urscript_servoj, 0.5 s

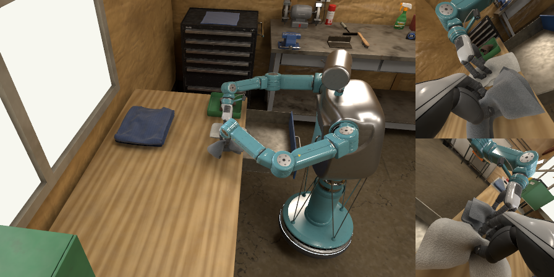R joints 95 10 -74 50 106 -71 -52, 623 0 916, 0 5 -100, 6 100 5, 13, tips 18 32 124, 29 59 125, 5 62 125. L joints 88 31 -65 74 93 -69 -32, 623 120 916, 1 -4 -100, -37 93 -4, 13, tips 16 -34 124, 24 -61 125, 4 -63 124. Torso joints 212. Base. Camera 540 1358 1979, 11 -76 -64, -99 -14 1
servoj([1.6662, 0.1733, -1.2972, 0.8742, 1.8474, -1.2328, -0.9041]) # right
rq_move(221) # right
set_thumb([0.018, 0.032, 0.124]) # right
set_index([0.029, 0.059, 0.125]) # right
set_middle([0.005, 0.062, 0.125]) # right
servoj([1.5318, 0.5482, -1.1332, 1.2877, 1.6248, -1.1990, -0.5564]) # left
rq_move(221) # left
set_thumb([0.016, -0.034, 0.124]) # left
set_index([0.024, -0.061, 0.125]) # left
set_middle([0.004, -0.063, 0.124]) # left
set_torso([0.212])
set_base([0.000, 0.000, 0.0000])

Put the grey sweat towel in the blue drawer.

servoj([1.6656, 0.1723, -1.2961, 0.8709, 1.8488, -1.2342, -0.9094]) # right
rq_move(254) # right
set_thumb([0.020, 0.071, 0.105]) # right
set_index([0.020, 0.038, 0.115]) # right
set_middle([0.005, 0.048, 0.119]) # right
servoj([1.5317, 0.5476, -1.1333, 1.2863, 1.6249, -1.1990, -0.5583]) # left
rq_move(255) # left
set_thumb([0.020, -0.071, 0.105]) # left
set_index([0.020, -0.037, 0.114]) # left
set_middle([0.004, -0.051, 0.119]) # left
set_base([-0.089, -0.107, -0.0001])
